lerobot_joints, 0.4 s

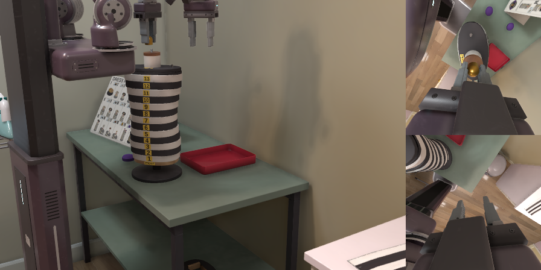R joints 23 -14 32 117 0 44 -61, 300 -290 1226, 1 0 -100, 61 -79 0, 45. L joints -42 -8 34 110 0 45 155, 276 -7 1218, -1 1 -100, 92 39 0, 27. Torso joints 901. Base. Camera -551 -1479 1366, 56 78 -28, 81 -59 -1
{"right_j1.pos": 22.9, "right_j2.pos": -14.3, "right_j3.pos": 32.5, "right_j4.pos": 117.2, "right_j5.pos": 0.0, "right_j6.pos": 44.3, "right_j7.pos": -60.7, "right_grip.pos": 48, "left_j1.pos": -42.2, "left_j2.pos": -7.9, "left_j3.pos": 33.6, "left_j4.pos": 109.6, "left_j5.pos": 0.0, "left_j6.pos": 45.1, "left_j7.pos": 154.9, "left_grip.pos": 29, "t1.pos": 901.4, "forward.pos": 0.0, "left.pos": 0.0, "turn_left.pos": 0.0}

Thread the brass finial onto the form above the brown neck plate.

{"right_j1.pos": 22.9, "right_j2.pos": -14.3, "right_j3.pos": 32.5, "right_j4.pos": 117.1, "right_j5.pos": 0.0, "right_j6.pos": 44.3, "right_j7.pos": -60.8, "right_grip.pos": 48, "left_j1.pos": -42.8, "left_j2.pos": -6.1, "left_j3.pos": 33.4, "left_j4.pos": 108.0, "left_j5.pos": 0.0, "left_j6.pos": 45.4, "left_j7.pos": 155.6, "left_grip.pos": 0, "t1.pos": 901.4, "forward.pos": -0.1, "left.pos": 0.0, "turn_left.pos": 0.0}
